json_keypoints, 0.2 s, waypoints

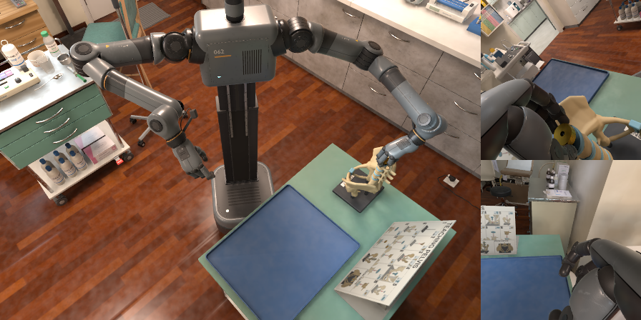R 485 -145 474, -12 45 -89, 99 15 -6, 28, tips 17 16 108, 27 77 109, 6 43 74, -13 40 67. L 424 540 297, 0 -3 -100, -23 97 -3, 26, tips 17 -25 123, 25 -68 125, 6 -68 125, -13 -42 57. Base. Camera 1100 -78 1389, -57 4 -82, 11 99 -3
{"right": {"points": [499.9, -198.0, 580.1, 461.5, -148.2, 475.1, 508.6, -141.0, 472.1], "thumb": [17.5, 15.8, 107.5], "index": [26.7, 76.7, 109.2], "middle": [5.6, 43.4, 74.4], "ring": [-13.1, 40.3, 66.6]}, "left": {"points": [424.4, 543.3, 416.5, 419.0, 562.3, 295.9, 429.8, 517.7, 297.1], "thumb": [17.5, -25.5, 123.3], "index": [25.4, -68.0, 125.0], "middle": [5.6, -67.6, 124.5], "ring": [-13.5, -42.3, 56.7]}, "base": [0.0, 0.0, 0.000]}

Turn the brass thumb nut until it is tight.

{"right": {"points": [498.2, -198.4, 580.7, 460.1, -148.6, 475.7, 507.0, -141.4, 472.8], "thumb": [17.4, 15.9, 107.5], "index": [26.8, 76.5, 109.2], "middle": [5.6, 43.5, 74.0], "ring": [-13.2, 40.3, 66.7]}, "left": {"points": [420.3, 541.8, 417.3, 404.5, 558.0, 296.6, 439.2, 519.7, 298.0], "thumb": [17.6, -23.2, 123.2], "index": [25.4, -71.5, 125.0], "middle": [5.6, -70.6, 124.5], "ring": [-13.3, -41.5, 57.5]}}
